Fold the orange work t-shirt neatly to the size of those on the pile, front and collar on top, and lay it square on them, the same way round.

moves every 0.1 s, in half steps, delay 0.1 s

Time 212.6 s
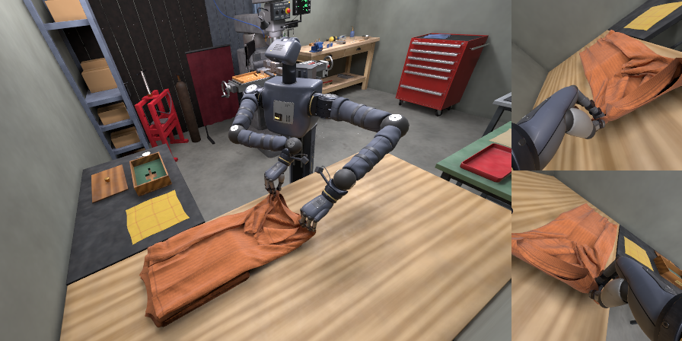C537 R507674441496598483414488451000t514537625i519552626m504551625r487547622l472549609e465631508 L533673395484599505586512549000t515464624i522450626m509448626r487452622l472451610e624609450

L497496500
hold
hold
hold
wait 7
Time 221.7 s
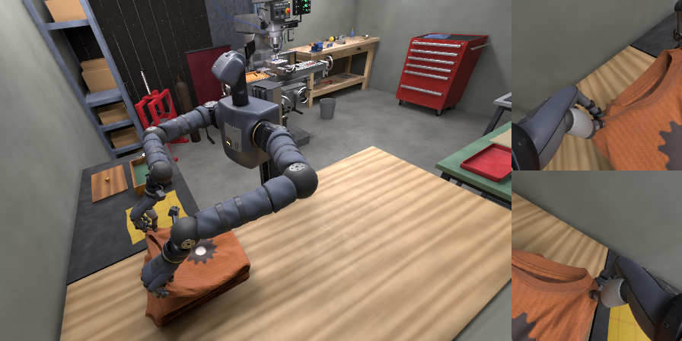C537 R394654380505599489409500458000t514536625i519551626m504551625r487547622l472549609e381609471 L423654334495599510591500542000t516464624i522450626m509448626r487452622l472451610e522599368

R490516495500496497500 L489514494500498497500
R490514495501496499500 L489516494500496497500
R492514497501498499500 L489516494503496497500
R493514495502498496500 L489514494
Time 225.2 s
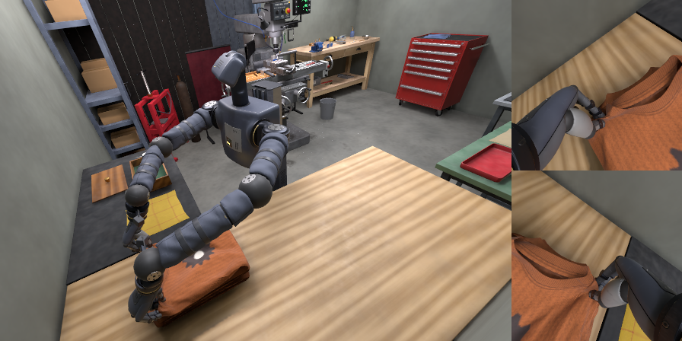C537 R386674375530595503416527452000t514536625i519551626m504551625r487547622l472549609e387620467 L413674328518595524584472547000t516465624i522450626m509448626r487452622l472451610e491606368

R497508500503500497500 L497506500502500496500
hold
L500500500
hold
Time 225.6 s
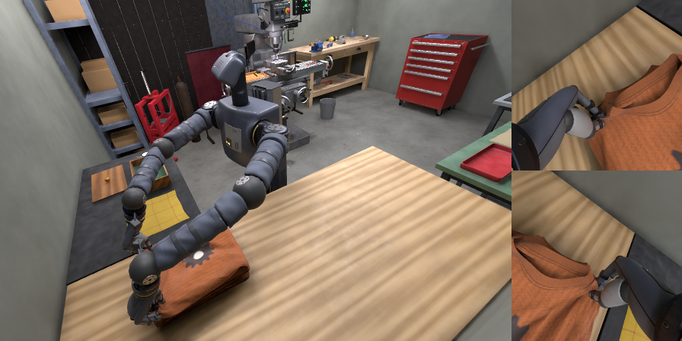C537 R386676375533594505417531453000t514536625i519551626m504551625r487547622l472549609e388621466 L412675328521594526583469547000t516465624i522450626m509448626r487452622l472451610e488608369

hold
hold
R499500499
hold
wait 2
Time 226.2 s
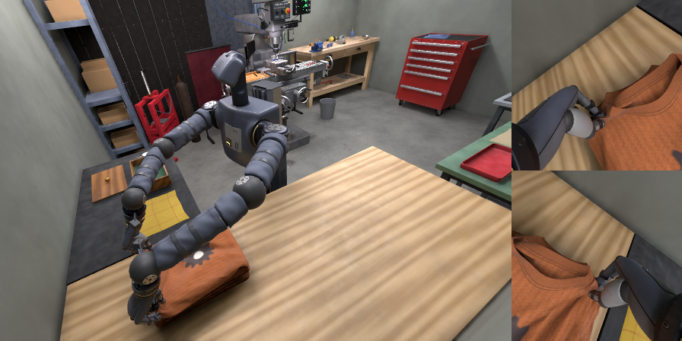C537 R386676375533594505417531453000t514536625i519551626m504551625r487547622l472549609e389621466 L412676328521594525583469547000t516465624i522450626m509448626r487452622l472451610e488608369

R500498500
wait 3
R500502500 L497502503
R497502500 L494502505
R497502500 L493504507
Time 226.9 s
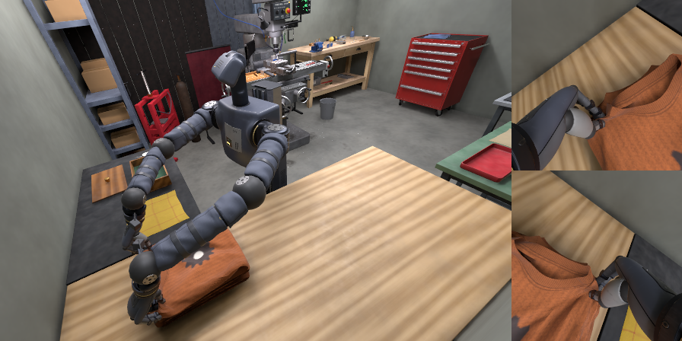C537 R385676375533594505417531453000t514536625i519551626m504551625r487547622l472549609e389621466 L412676329521594526583469547000t515465624i522450626m509448626r487452622l472451610e487608369

R497502500 L494504505
L494504505
R500502500 L496502504503500500500
L497502503
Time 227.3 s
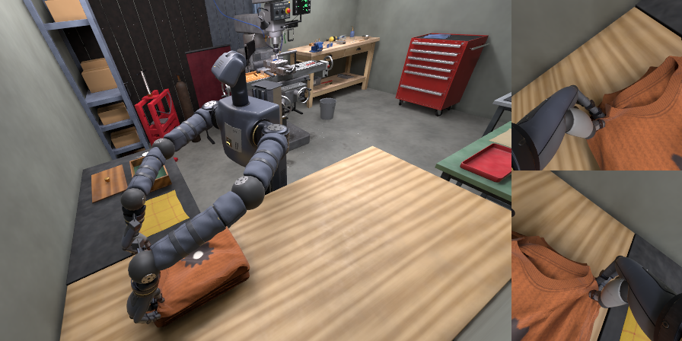C537 R385676375533594505417531453000t514536625i519551626m504551625r487547622l472549609e389621466 L410677330521594526583469547000t515465624i522450626m509448626r487452622l472451610e487608370

L499500501500500500500
L500500500
hold
hold
hold
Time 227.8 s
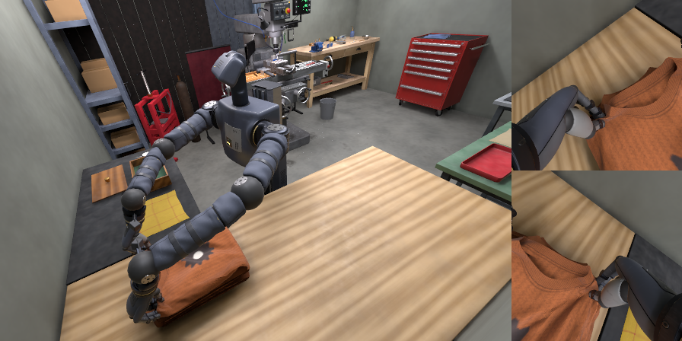C537 R385676375533594505417531453000t514536625i519551626m504551625r487547622l472549609e389621465 L410677330521594526583468547000t515465624i522450626m509448626r487452622l472451610e486608370

Rt502519493i501489496m500498498r500502500l499502501 Lt505462481i497520490m496511494r500498500l500498500
Rt501504497i502503500m500509500r500508500l497511502 Lt502483492i499503497m496498498r500492500l498489501
Rt500487500i501518501m500516500r498527502l499522501 Lt500508499i499484501m498483499r500476500l499476501
Rt500480500i500521500m500518500r499525500l501522500 Lt500519500i499476500m499480499r499474500l501479500
Rt500480500i500518499m500515500r501517499l502515499 Lt500523501i499476499m499481499r500482499l501486499
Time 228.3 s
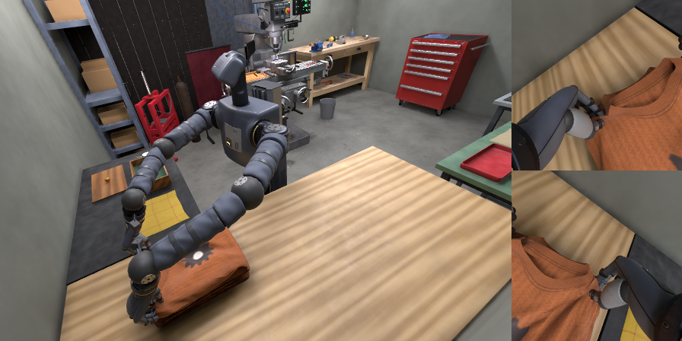C537 R385676375533594505417531453016t515531624i521562627m504563625r486565623l470565611e389621466 L410677330521594526583468547012t515466623i521441626m505437625r487436622l470434611e486609370

Rt500490500i500510499m500510500r502507498l501509499 Lt500514501i500487499m499490500r501492499l502492499
Rt500497500l501505499 Lt500504500i500496499l501494499
Li500501500
Lt500499500
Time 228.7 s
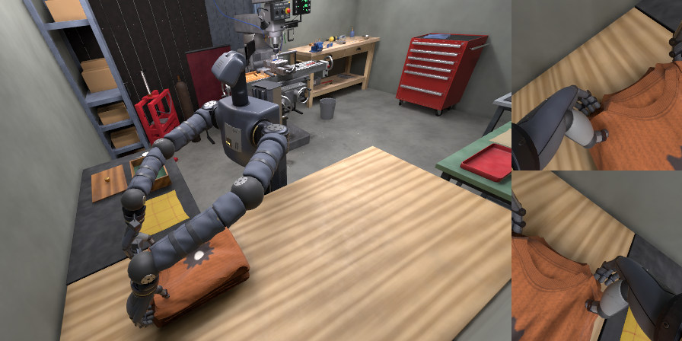C537 R385676375533594505417531453044t515517624i521576626m504576625r488576621l472577609e389621466 L410677330521594526583468547046t515484624i521423625m504423625r488423621l473423610e486609370

R500500500500500497500
hold
R500500500500500500500
hold
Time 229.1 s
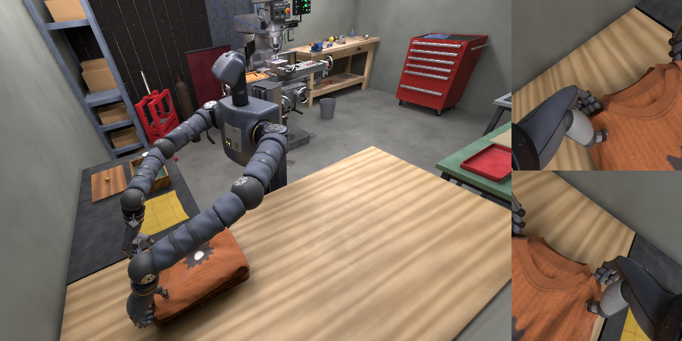C537 R385676375534594505418532453044t515517624i521576626m504576625r488577621l472578609e389621465 L410677330521594526583468547044t515483624i521424625m504423625r488423621l473421609e486609370

hold
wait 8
R497498500 L497498500
R493496498 L492496497
R490494495499500501500 L490494495499500501500
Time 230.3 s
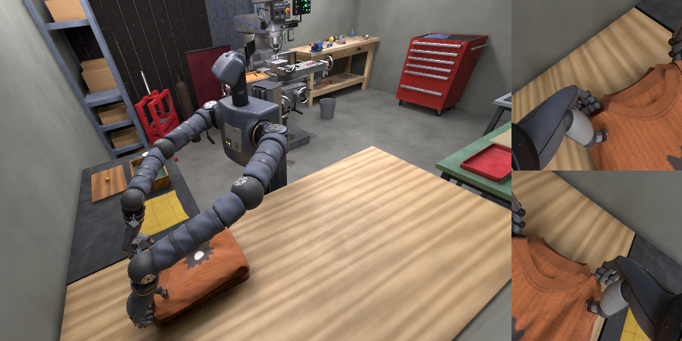C537 R385676375534594505418532453044t515517624i521576626m504576625r488577621l472578609e389621465 L410677330521594526583468547044t515483624i521424625m504423625r488423621l473421609e486609370

R488494495 L490494495
R488494495 L489494494
R489494494 L489494494
R489494494499500501500 L489494494499500501500
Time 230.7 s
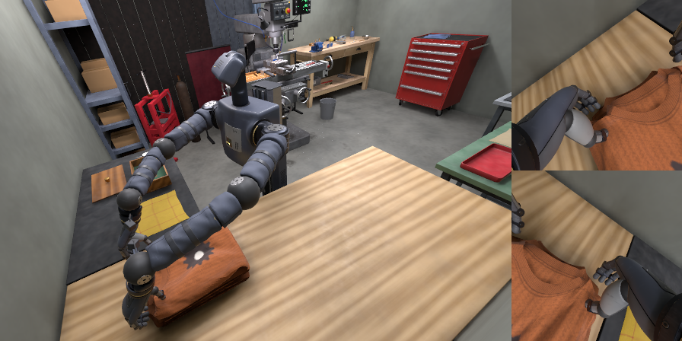C537 R382675373533594505417531453044t515517624i521576626m504576625r488577621l472578609e390620464 L408676328521594526583469547044t515483624i521424625m504423625r488423621l473421609e483609371

R489494494 L490494495
R492492497500500503500 L492492497499500501500
R496488498500500503500 L495488497497500503500
R497486500498500504500 L497486497
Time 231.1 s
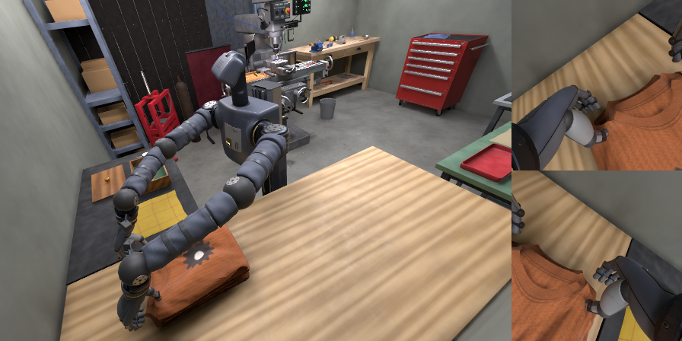C537 R380674372532595504417530453044t515517624i521576626m504576625r488577621l472578609e392619463 L406674327520595525583470547044t515483624i521424625m504423625r488423621l473421609e480610372

R499486499 L500484497498500504500
R499486499499500501500 L499484499
R499486499497500503500 L499486499500500503500
R497486500 L497488500498500504500
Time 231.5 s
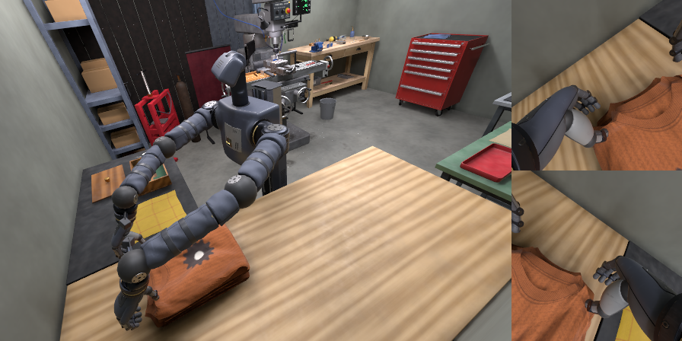C537 R380671372530595503417528453044t515517624i521576626m504576625r488577621l472578609e392618463 L405671326517596524584473548044t515483624i521424625m504423625r488423621l473421609e481608371

R496488501500500503500 L497486500
R500486500498500504500 L499486499499500501500
R500486500 L499486499497500503500e503488497
R497486500499500501500 L499486499e508488501
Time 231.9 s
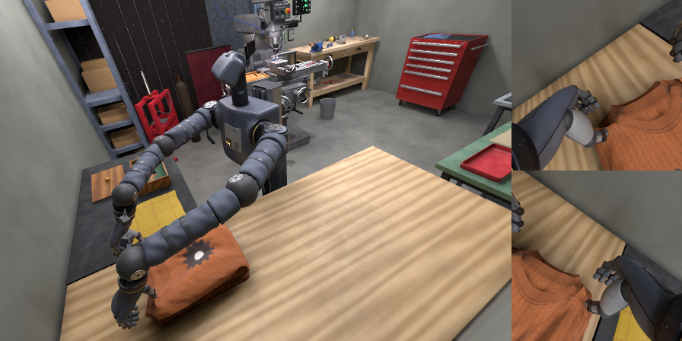C537 R379668371528596502416525452044t515517624i521576626m504576625r488577621l472578609e390617464 L404668326516596523584475548044t515483624i521424625m504423625r488423621l473421609e482607371

R499486499497500503500 L499484499500500503500e506492500
R499486499 L499486499500500503500e503490500
R497486500500500503500 L499486499498500504500e506490498
R499486499500500503500 L499486499
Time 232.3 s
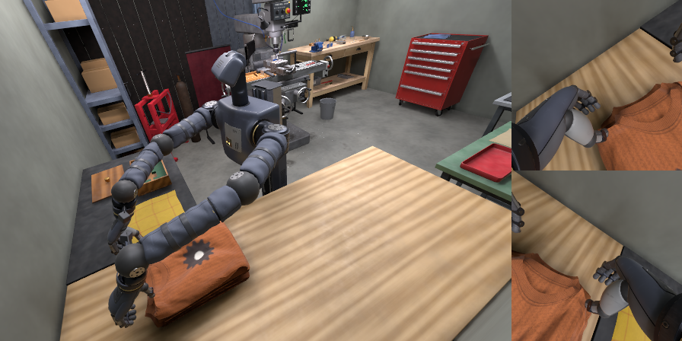C537 R378665371526597500415523452044t515517624i521576626m504576625r488577621l472578609e390615464 L404665326513597521585478548044t515483624i521424625m504423625r488423621l473421609e484604371

R499486499498500504500e497486503 L499486499497500503500
R499490499 L499488501
R499494501
hold
